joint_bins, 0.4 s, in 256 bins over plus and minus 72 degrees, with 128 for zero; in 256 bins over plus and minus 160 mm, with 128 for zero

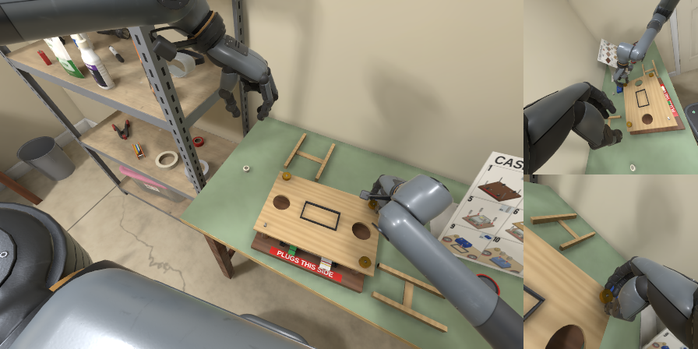R joints 16 45 -43 119 13 -74 58, 531 -163 931, -1 -1 -100, 100 -1 -1, 18, tips 9 29 123, 25 66 125, 6 61 124, -13 40 59. L joints 86 98 -70 128 126 -56 -25, 470 178 1198, -1 0 -100, -34 94 0, 32, tips 17 -22 123, 26 -71 125, 6 -71 125, -13 -40 66. Torso joints 748. Base. Camera 120 25 1494, 56 20 -80, 34 -94 0

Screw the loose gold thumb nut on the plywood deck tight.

112 138 142 140 127 123 137 106 133 120 128 129 136 128 128 138 129 128 128 132 128 128 128 128 128 128 128 86 128 128 128 128 128 128 128 128 128 128 128 128 128 128 128 128
